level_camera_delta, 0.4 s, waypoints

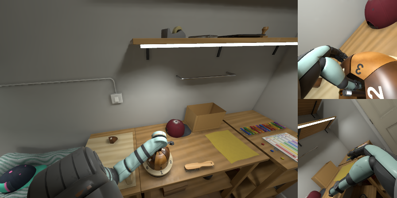R 420 464 -69, -25 2 97, 97 -6 25, 81, tips 13 -10 103, 18 89 104, 3 90 105. L 39 611 457, -2 100 3, 21 3 -98, 60, tips 12 -3 105, 18 -76 105, 3 -75 105. Base. Head 46 28. Camera 1539, -1 48 88, 100 1 0

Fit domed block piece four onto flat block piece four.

R500500500t500500500i500500500 L500477500500500500502t501501500i500499500m501500500 B500500500 E500500
